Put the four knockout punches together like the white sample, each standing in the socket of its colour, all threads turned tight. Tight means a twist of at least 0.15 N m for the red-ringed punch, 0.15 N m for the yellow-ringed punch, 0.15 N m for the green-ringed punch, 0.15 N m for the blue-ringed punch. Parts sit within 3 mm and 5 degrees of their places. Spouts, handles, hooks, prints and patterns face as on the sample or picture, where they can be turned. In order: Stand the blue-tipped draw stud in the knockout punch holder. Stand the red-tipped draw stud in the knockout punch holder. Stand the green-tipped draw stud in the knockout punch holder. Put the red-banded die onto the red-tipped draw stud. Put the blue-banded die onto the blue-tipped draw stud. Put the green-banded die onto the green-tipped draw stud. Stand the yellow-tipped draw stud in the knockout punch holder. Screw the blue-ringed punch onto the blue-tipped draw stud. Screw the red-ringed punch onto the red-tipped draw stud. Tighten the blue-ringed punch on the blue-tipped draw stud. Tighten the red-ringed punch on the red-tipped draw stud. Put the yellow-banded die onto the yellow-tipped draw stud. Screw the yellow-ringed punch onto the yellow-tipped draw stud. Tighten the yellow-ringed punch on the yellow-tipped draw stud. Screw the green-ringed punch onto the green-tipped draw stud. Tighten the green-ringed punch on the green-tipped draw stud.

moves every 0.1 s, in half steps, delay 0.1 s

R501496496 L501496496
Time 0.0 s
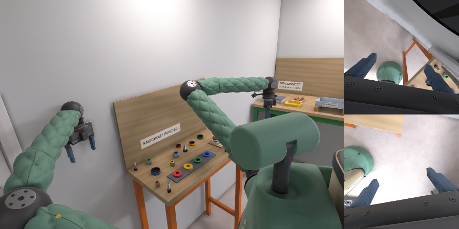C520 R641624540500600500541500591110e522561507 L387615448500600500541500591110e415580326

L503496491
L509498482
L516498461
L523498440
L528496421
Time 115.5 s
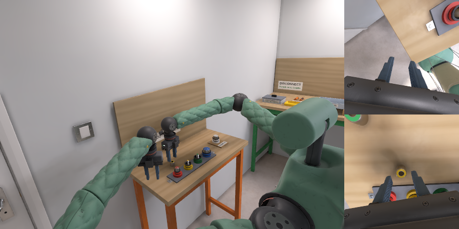C520 R487659496500600500560500580044e602596548 L465647438500600500600500499035e427611320

hold
R503506500
R503514500
R503524500
R503528500
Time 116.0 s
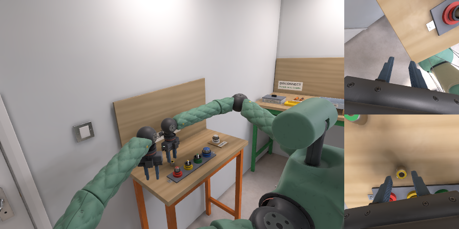C520 R486661496500600500560500580044e602597548 L465647438500600500600500499035e427611320

R503522500
R502512501500500500460
R503504500500500500460
R503500500500500500464
hold
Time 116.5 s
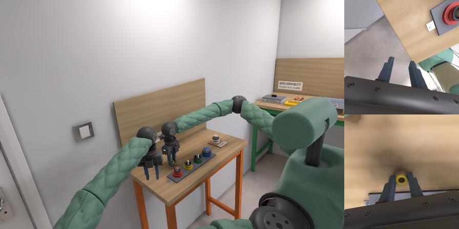C520 R486667496500600500560500580027e601600549 L465647438500600500600500499035e427611320

R503496500
R503486500
R506472499
R516452492
R531438486500498500500e514474498
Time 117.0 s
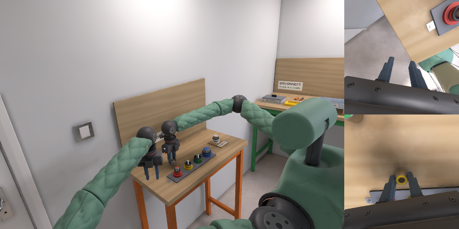C520 R487663496500600500560500580027e602599548 L465647438500600500600500499035e427611320

R554434475500488500500e529470502
R574440465500474500500e540480507
R583450463500450500500e544492511
R578462463500428500500e538508513
R554488475500432497500e520520513
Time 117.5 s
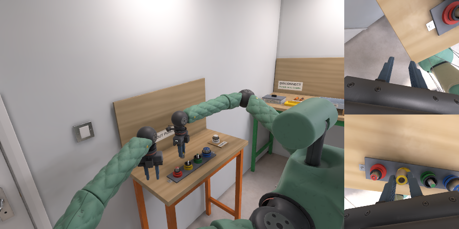C520 R504648488499600501536500593027e613591550 L465647438500600500600500499035e427611320

R527512488500448497500e503526510
R508512496500472500500
R504502498
hold
hold
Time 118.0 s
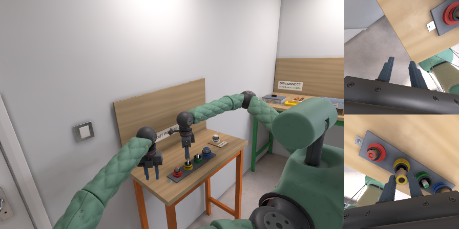C520 R509649486500600500504500600027e616594552 L465647438500600500600500499035e427611320

R504504498
R503512500
R503518500
R503520500
R503522500
